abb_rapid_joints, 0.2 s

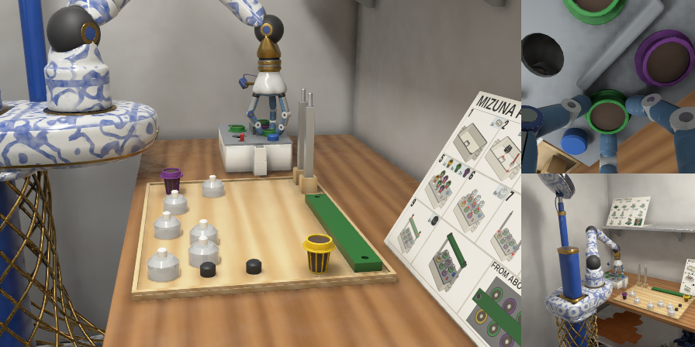R joints -49 50 -46 103 45 47 -32, 515 111 96, 1 -4 -100, 98 21 0, 37, tips 0 -27 147, 23 14 147, -22 13 147. Torso joints 586. Base. Camera 278 -1319 394, 14 95 -28, 99 -15 0
MoveAbsJ [-48.7,50.1,-46.3,103.0,45.3,47.2,-31.6], vmax, fine, tool0;
g_MoveTo 37.3;
Set_thumb [0.0,-27.0,146.9];
Set_index [22.8,14.4,146.9];
Set_middle [-22.2,13.3,147.1];
Set_torso [585.5];
Set_base [0.0,0.0,0.0];

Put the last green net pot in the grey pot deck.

MoveAbsJ [-48.9,49.9,-46.5,103.0,45.0,47.5,-31.4], vmax, fine, tool0;
g_MoveTo 40.7;
Set_thumb [0.0,-29.0,146.9];
Set_index [24.8,15.4,146.9];
Set_middle [-24.2,14.4,147.1];
